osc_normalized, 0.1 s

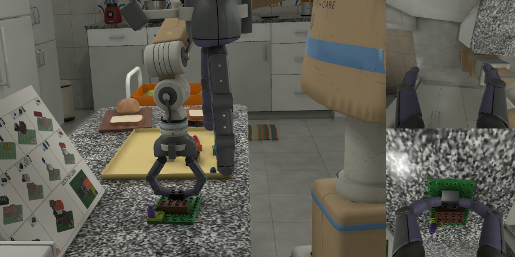R 370 -155 20, 0 0 -100, -98 21 0, 26, tips 0 -22 129, 0 20 130. L 334 425 323, 0 0 -100, 0 -100 0, 126, tips 0 75 146, 0 -74 147. Base. Camera 383 944 473, -5 -96 -26, -100 6 -4

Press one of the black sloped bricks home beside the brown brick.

[0.003, -0.003, -0.007, 0.000, 0.000, 0.000, 0.82, 0.000, 0.000, 0.000, 0.000, 0.000, 0.000, 0.000, 0.000, 0.000, 0.000, 0.000, 0.000, -1.00, 0.000, 0.000, 0.000, 0.000, 0.000, 0.000, 0.000, 0.000, 0.000]
